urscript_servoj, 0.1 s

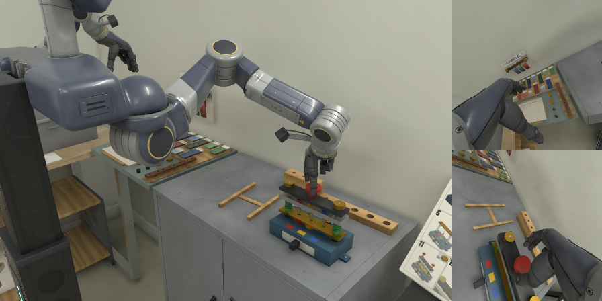R joints -10 108 111 90 -76 -88 -121, 494 -332 1073, 0 0 -100, 75 66 0, 61, tips 16 5 124, 24 82 126, 7 81 125, -10 40 66, -22 39 59. L joints 87 99 -31 117 99 -113 48, 322 330 1303, 0 -1 -100, -97 -26 0, 96, tips 15 12 123, 21 -106 124, 4 -106 125, -13 -107 122, -28 -104 102. Torso joints 666. Base. Camera -253 -840 1555, 60 69 -40, 75 -67 -2
servoj([-0.1701, 1.8912, 1.9323, 1.5732, -1.3301, -1.5376, -2.1158]) # right
rq_move(93) # right
set_thumb([0.016, 0.005, 0.124]) # right
set_index([0.024, 0.082, 0.126]) # right
set_middle([0.007, 0.081, 0.125]) # right
set_ring([-0.010, 0.040, 0.066]) # right
set_little([-0.022, 0.039, 0.059]) # right
servoj([1.5249, 1.7260, -0.5341, 2.0478, 1.7249, -1.9719, 0.8417]) # left
rq_move(0) # left
set_thumb([0.015, 0.012, 0.123]) # left
set_index([0.021, -0.106, 0.124]) # left
set_middle([0.004, -0.106, 0.125]) # left
set_ring([-0.013, -0.107, 0.122]) # left
set_little([-0.028, -0.104, 0.102]) # left
set_torso([0.666])
set_base([0.000, 0.000, 0.0000])

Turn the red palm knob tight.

servoj([-0.2070, 1.9002, 1.9339, 1.6025, -1.3279, -1.5242, -2.1098]) # right
rq_move(107) # right
set_thumb([0.020, 0.011, 0.124]) # right
set_index([0.024, 0.082, 0.125]) # right
set_middle([0.006, 0.081, 0.125]) # right
set_ring([-0.010, 0.040, 0.065]) # right
set_little([-0.021, 0.039, 0.059]) # right
servoj([1.5224, 1.7274, -0.5371, 2.0456, 1.7230, -1.9706, 0.8418]) # left
set_base([0.000, 0.000, 0.0004])
